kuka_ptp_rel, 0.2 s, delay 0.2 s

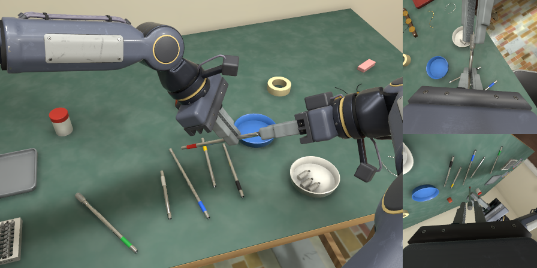R joints 17 59 11 53 29 78 -77, 629 -146 172, 0 85 -53, -85 28 45, 19. L joints -1 65 34 64 -31 46 -55, 628 -75 138, 17 -51 -84, -98 -9 -15, 7. Torso joints 523. Camera 131 -233 655, 65 29 -70, 38 -92 -2

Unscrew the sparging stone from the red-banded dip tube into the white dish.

R: PTP_REL {A1 -2.66, A2 -0.11, A3 -5.97, A4 -0.11, A5 4.79, A6 1.46, A7 23.86}
L: PTP_REL {A1 -0.01, A2 -0.05, A3 0.02, A4 -0.01, A5 0.02, A6 0.06, A7 0.01}
L: GRIP(0.0)
